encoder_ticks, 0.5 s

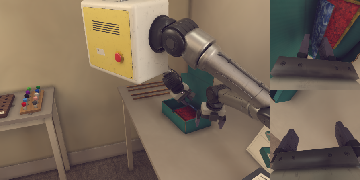R joints 9 64 -58 133 39 -67 24, 250 -250 922, 7 20 -98, 64 -76 -11, 94. L joints 69 9 -125 109 18 -71 18, 380 -40 912, 54 -20 -82, -77 29 -57, 28. Torso joints 502. Base. Camera -615 -711 1565, 61 66 -44, 72 -69 -6
2147,2779,1392,3565,2494,1289,2326,94,2837,2146,630,3285,2252,1236,2258,28,502,0,0,2048

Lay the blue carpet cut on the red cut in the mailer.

2147,2779,1393,3565,2495,1289,2326,94,2807,2144,620,3250,2240,1261,2255,55,502,0,0,2048
